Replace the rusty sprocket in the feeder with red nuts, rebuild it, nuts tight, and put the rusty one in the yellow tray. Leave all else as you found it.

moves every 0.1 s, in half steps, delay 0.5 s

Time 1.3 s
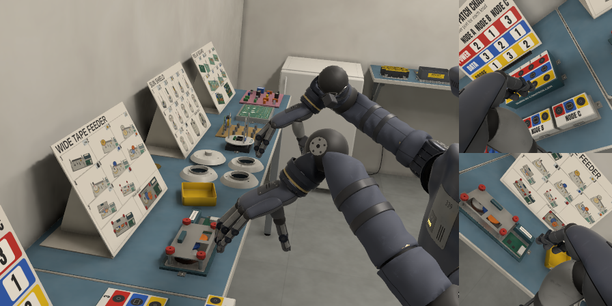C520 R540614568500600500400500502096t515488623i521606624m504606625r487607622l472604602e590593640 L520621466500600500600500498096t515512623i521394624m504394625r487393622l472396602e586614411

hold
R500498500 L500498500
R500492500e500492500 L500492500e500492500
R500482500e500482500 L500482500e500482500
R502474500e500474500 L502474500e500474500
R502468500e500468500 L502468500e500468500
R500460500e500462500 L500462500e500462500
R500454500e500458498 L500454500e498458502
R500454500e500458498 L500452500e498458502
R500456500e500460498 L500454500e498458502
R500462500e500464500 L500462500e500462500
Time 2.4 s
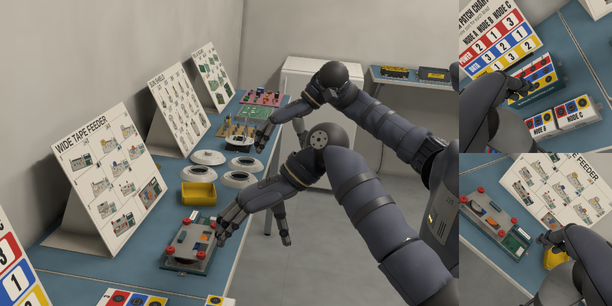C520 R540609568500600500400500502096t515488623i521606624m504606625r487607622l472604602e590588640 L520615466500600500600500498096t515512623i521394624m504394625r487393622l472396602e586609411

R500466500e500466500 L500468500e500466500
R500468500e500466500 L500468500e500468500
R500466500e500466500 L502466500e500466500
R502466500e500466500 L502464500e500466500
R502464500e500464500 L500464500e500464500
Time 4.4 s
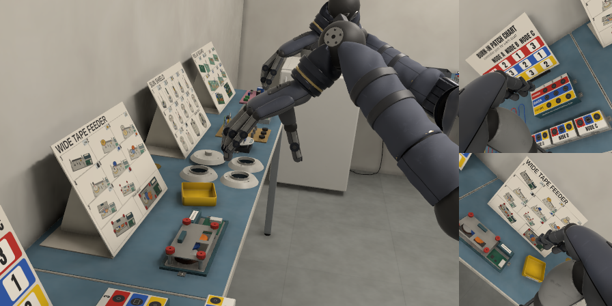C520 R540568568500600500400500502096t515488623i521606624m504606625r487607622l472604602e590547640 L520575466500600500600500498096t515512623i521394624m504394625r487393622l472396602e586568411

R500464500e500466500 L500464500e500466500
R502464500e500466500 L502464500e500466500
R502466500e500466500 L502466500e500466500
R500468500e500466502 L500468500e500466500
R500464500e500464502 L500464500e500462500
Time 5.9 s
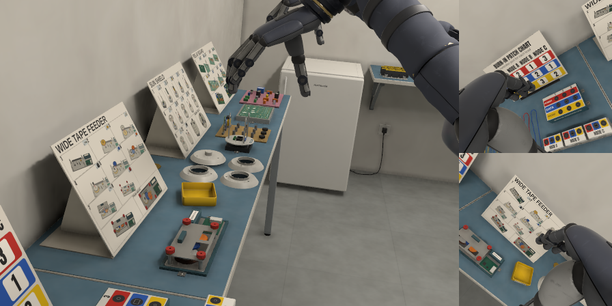C520 R540541568500600500400500502096t515488623i521606624m504606625r487607622l472604602e589520640 L520548466500600500600500498096t515512623i521394624m504394625r487393622l472396602e586540411

E497504
E483524
E462555
E441586
E429604
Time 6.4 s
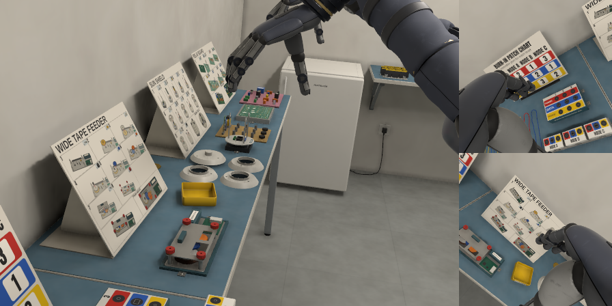C520 R540541568500600500400500502096t515488623i521606624m504606625r487607622l472604602e589520640 L519547466500600500600500498096t515512623i521394624m504394625r487393622l472396602e586540411

E430602
E445580
hold
hold
hold
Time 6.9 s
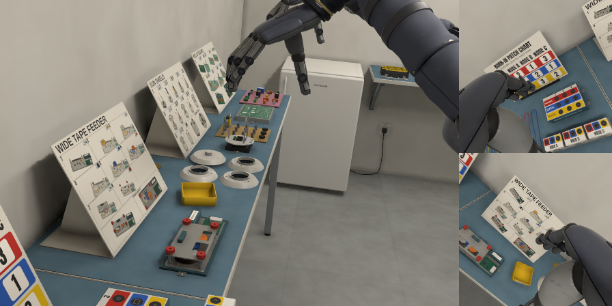C520 R540541568500600500400500502096t515488623i521606624m504606625r487607622l472604602e589520640 L519547466500600500600500498096t515512623i521394624m504394625r487393622l472396602e586540411

hold
hold
hold
hold
B502500499
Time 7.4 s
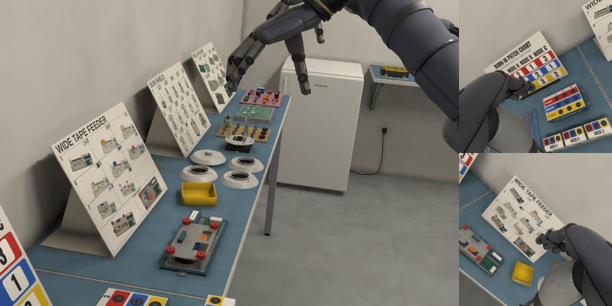C520 R540541568500600500400500502096t515488623i521606624m504606625r487607622l472604602e589520640 L519547466500600500600500498096t515512623i521394624m504394625r487393622l472396602e586540411

B511500497
B525500492
B539500488
B549499485
B553499484
B553499485
B548499487
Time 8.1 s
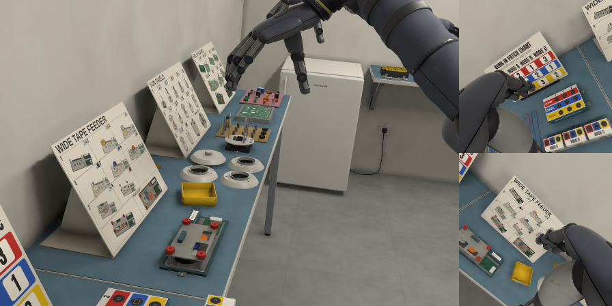C520 R538540569499600500400499503096t515488623i521606624m504606625r487607622l472604602e585520641 L516546467499600500600501497096t515512623i521394624m504394625r487393622l472396602e580540412

B538500488
B525500493
B512500497
B510500506
B520500520
